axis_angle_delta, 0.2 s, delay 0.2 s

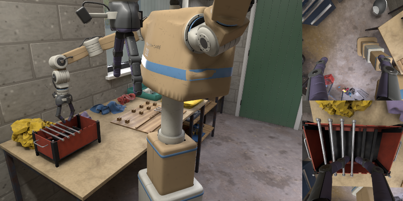R 443 -353 178, 0 0 -100, -84 -54 0, 13, tips 0 -16 146, 0 14 147. L 320 361 559, 0 0 -100, 0 -100 0, 126, tips 0 75 146, 0 -74 147. Base. Camera 448 796 672, -37 -87 -34, -92 39 1

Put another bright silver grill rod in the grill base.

right position: -0.1 0.0 0.5; rotation: 0.21 0.98 0.05 0.2; gripper: 1.2; thumb: 0.0 0.1 0.0; index: 0.0 0.0 0.0
left position: 0.0 0.0 0.0
base: 0.0 0.0 0.0
